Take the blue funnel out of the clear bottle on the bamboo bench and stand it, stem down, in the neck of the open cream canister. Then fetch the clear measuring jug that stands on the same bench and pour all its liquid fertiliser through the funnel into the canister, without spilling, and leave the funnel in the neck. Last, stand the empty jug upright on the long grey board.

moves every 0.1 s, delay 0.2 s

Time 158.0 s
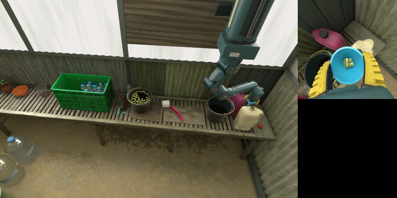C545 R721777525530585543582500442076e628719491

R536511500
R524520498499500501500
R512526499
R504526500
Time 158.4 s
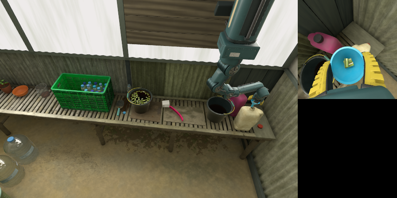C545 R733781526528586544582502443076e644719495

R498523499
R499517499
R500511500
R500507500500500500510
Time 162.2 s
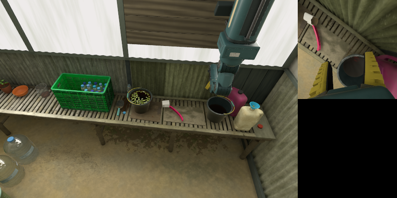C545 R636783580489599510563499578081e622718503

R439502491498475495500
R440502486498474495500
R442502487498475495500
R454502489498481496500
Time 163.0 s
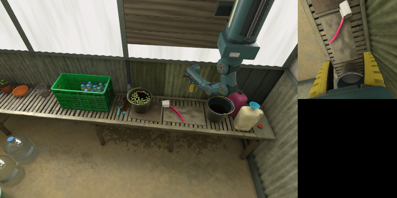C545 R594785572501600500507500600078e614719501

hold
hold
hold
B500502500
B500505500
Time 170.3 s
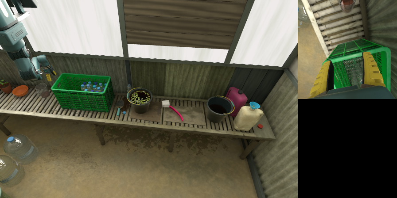C545 R236785608500600500509500600078e250719536

B499560499
B499557499
B499553499
B499550499
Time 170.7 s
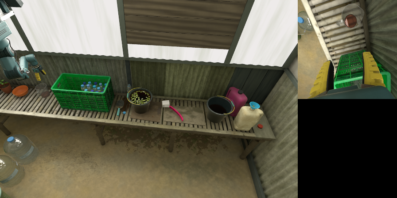C545 R208785610500600500510500600078e224719539

B499545499
B499541499
B499536499
B499531500
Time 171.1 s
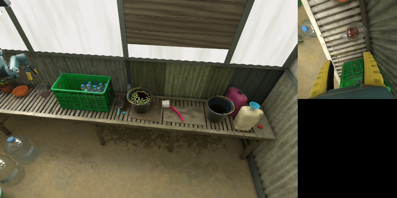C545 R187785613500600500510500599078e203719541

B499526500
B499520500
B500515500
B500510500
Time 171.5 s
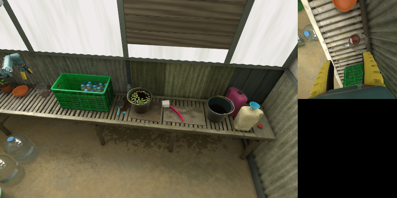C545 R174785614500600500510500599078e191719542

hold
hold
hold
hold
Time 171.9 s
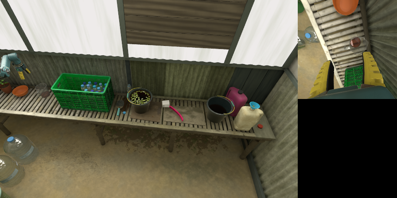C545 R171785614500600500510500599078e189719542

hold
R500503500e500503500
R500510500e500510500
R500518500e500517500
R500523500e500521500
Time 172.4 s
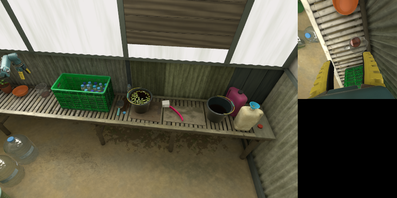C545 R171786614500600500510500599078e189721542

R500526500e500522500
R500524500e500522500
R500521500e500522500
R500521500e500522500
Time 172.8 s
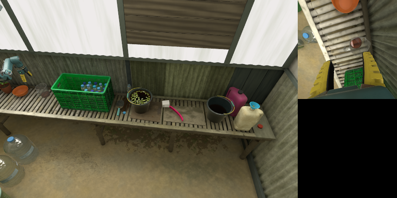C545 R171796614500600500510500599078e189730542

R500522500e500522500
R500521500e500521500
R500517500e500520500
R500510500e500516499
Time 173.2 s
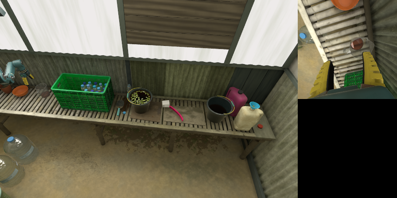C545 R171806614500600500510500599078e189740542

hold
hold
hold
hold
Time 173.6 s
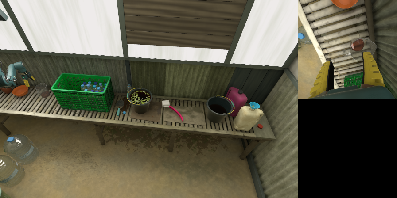C545 R171809614500600500510500599078e189744542

hold
R504509498
R508519496500499500500
R513531494500498500500
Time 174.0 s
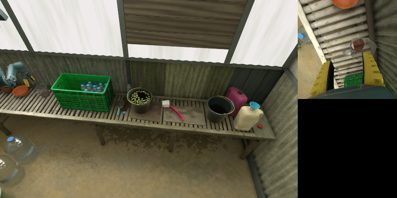C545 R172811614500600500510500599078e189744542

R515538493
R514534493501499500500
R509523496501498500500
R504511499
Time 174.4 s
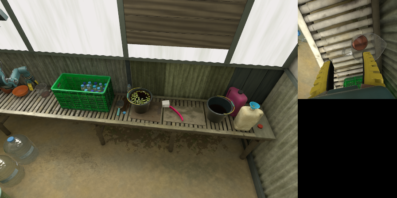C545 R178825611500600499508501600078e190747540

hold
hold
hold
hold
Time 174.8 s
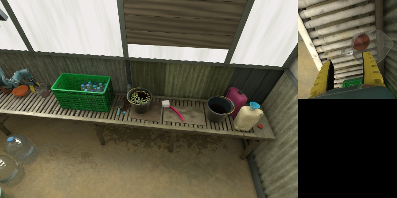C545 R179828611500600500507500600078e191748540

hold
hold
R501498500
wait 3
R499515500500500500497
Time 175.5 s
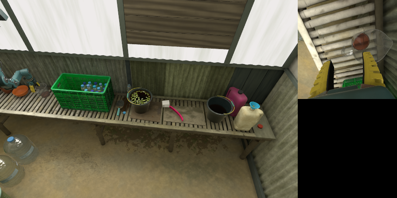C545 R179828610500600500507500600078e191748540

R499530500
R500535500500500500496
R500532501501500500494
R500527500
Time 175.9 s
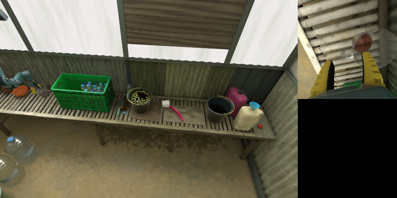C545 R179838611500600499507501600073e189749544

R499521499500500501497
R500515500
R500510500
R500505500
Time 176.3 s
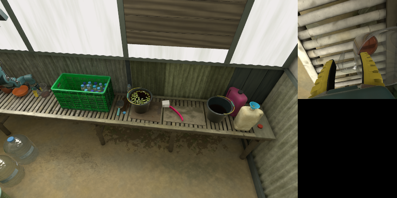C545 R179848611500600499507501600067e188750548

hold
R500500500
R500500499501500500464
R500500500
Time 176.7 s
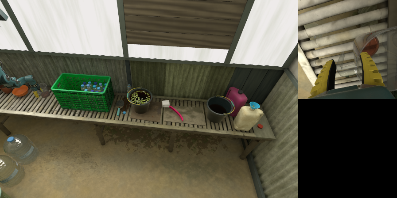C545 R179849611500600499507501600067e187751549

hold
hold
hold
hold
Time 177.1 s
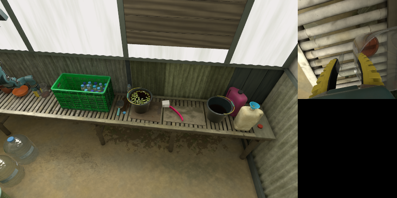C545 R179849611500600500507500600046e188751548

hold
hold
R501494500499501500500
R501485500
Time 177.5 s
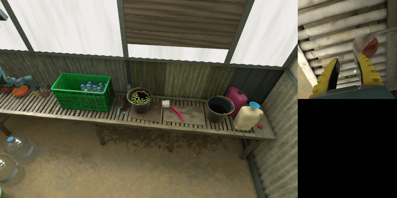C545 R178849611500600501506499600046e188751548

R499472502
R498464502500501500500
R496462501500507500500
R495464501501515500500
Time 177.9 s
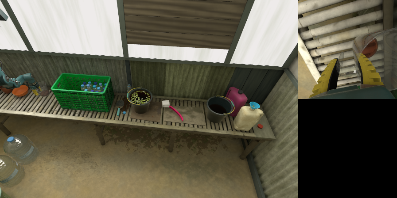C545 R178839610500600499508501600045e189749544

R493464502502522500500
R493464502502526500500
R492462502502527501500
R492461501502528501500
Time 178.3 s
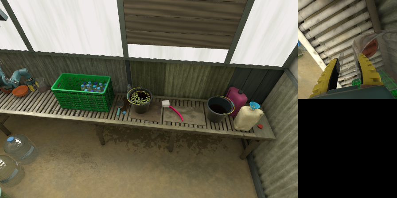C545 R176823611500600501538499592045e191747539

R494460502501528500500
R497460501501528500500
R501459500503528501500
R505460498503528501500
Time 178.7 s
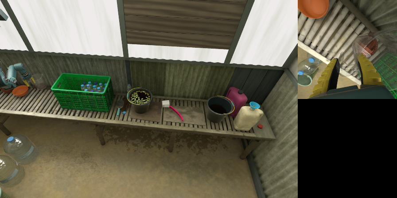C545 R173805611500600503573498568045e191744537

R509459498503528501500
R513459498503528501500
R516460496503527501500
R518461497503527501500
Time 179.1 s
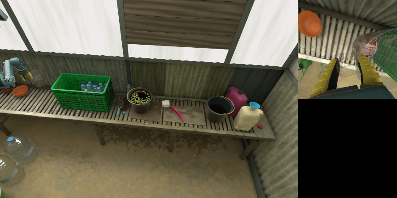C545 R177788610500600507595498530045e193741533

R521465499503528501500
R524469502503528501500
R533474507502528500500
R542479513501528500500
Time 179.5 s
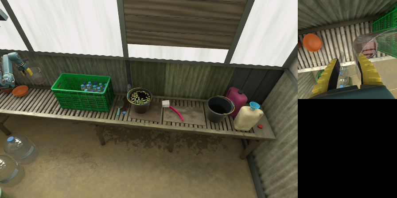C545 R186772609501599511599500488045e194738532

R550486518501527500500
R556493520501527500500
R559497518500527500500
R561497514500526499500
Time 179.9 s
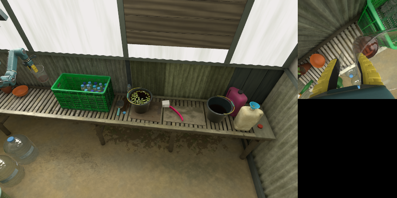C545 R207766616503599511585503448045e194736541

R562497509501525499500
R562498504501524499500
R562498500500524499500
R561498496500524499500
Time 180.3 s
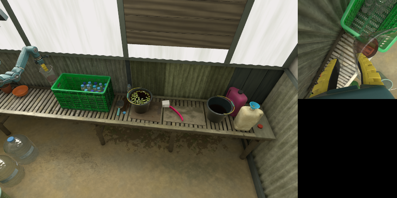C545 R234765621505599510559505420045e200734552

R561498491501524499500
R560498486501523499500
R560497484500522500500
R557498483500521500500
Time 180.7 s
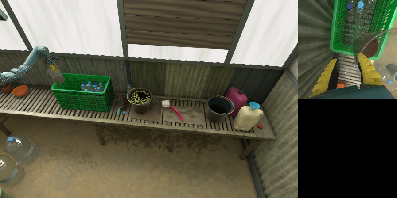C545 R261765617508599509526506404045e210731558

R546498486500517499500
R531499490499511499500
R516499495499506499500
hold
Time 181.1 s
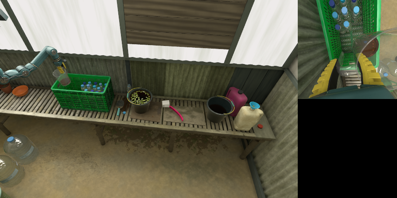C545 R281764611509599507501507400045e220728561

R500499500
hold
hold
hold
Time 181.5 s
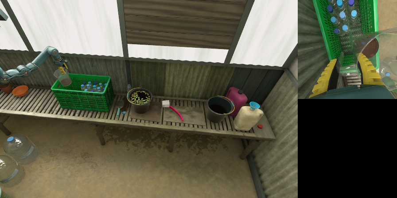C545 R282764611510599507499507400045e221728561

B500499500
B500495500
B501490500
B501484500
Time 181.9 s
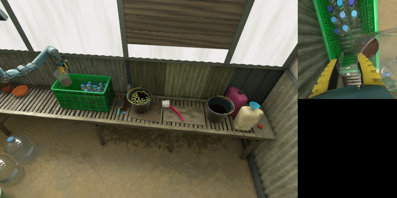C545 R282764611510599507499507400045e222728561

B500479500
B500474501
B501469501
B501464500
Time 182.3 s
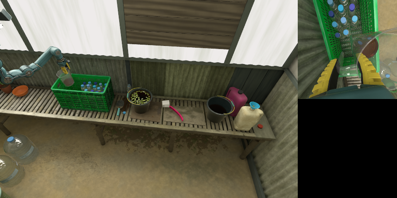C545 R291764610510599507499507400045e230728560

B501460500
B502456501
B501452501
B501448501
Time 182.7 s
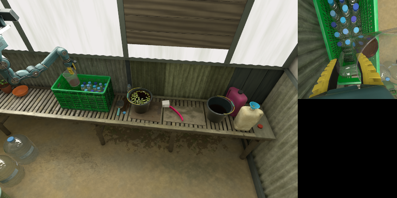C545 R308764609510599507500507400045e248728559

B502444501
B501440501
B501437500
B502435500
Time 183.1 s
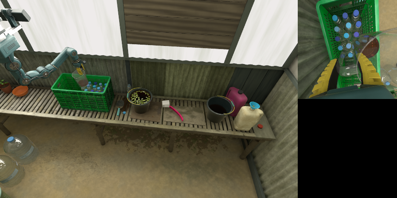C545 R333764606510599507500507400045e272728557

B501433501
B501431501
B502430501
B502428501
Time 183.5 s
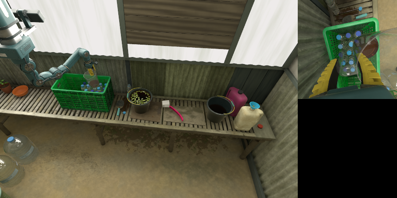C545 R362764603510599507500507400045e302728554

B501427501
B501427501
B501427501
B501427501
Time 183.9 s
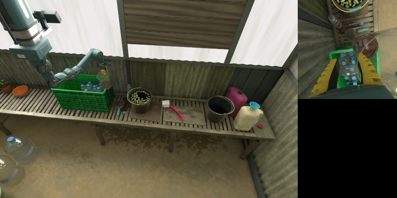C545 R394764601510599507500507400045e333728551

B502428501
B501429501
B500430501
B501432501
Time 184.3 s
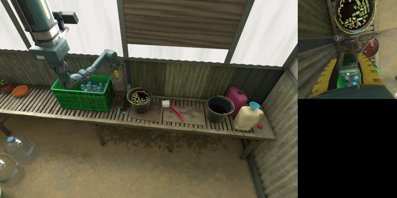C545 R426764598510599507501507400045e365728548

B501435501
B501438501
B501440501
B501443501
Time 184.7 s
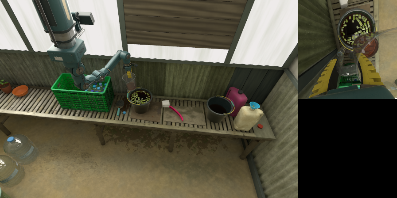C545 R455764595510599507501507400045e394728545

B500447501
B500451501
B501454500
B500458500
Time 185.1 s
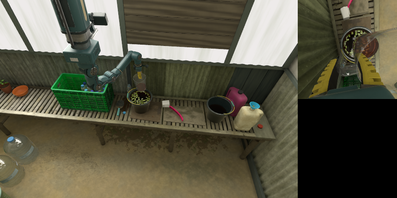C545 R478764593509599507501507400045e418728543

B500463501
B501469501
B500473500
B500478500
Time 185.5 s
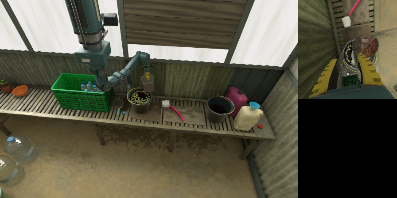C545 R495764592510599507501507400045e435728541

B500483500
R499499501499500500500 B500489500
B500494500
Re498493498 B500497500
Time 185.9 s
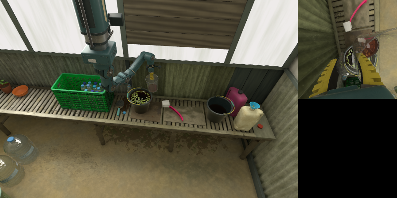C545 R502764591509599506501506400045e442728541

B500496500
Re498493498 B500491500
B500485500
B500479500
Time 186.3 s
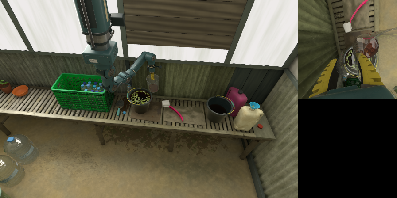C545 R504764591510599507501506400045e444727540

Re499496499 B500474500
B501469500
B501464500
B500460500
